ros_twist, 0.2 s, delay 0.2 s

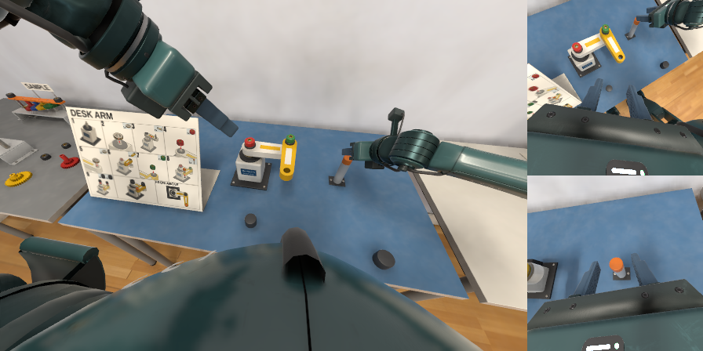R 556 -204 167, 73 12 -68, 16 -99 0, 56. L 337 119 379, 42 -39 -82, -67 -74 1, 43. Base. Head 9 49. Camera 106 12 532, 64 10 -76, 16 -99 0

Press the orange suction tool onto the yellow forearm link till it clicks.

right_twist: {linear: {x: 0.014, y: 0.002, z: -0.073}, angular: {x: 0.00, y: 0.00, z: 0.00}}
right_gripper: {position: 0.043}
left_twist: {linear: {x: 0.000, y: 0.000, z: 0.000}, angular: {x: 0.00, y: 0.00, z: 0.00}}
left_gripper: {position: 0.043}
cmd_vel: {linear: {x: 0.000, y: 0.000}, angular: {z: 0.00}}
head: {pan: 0.00, tilt: 0.00}
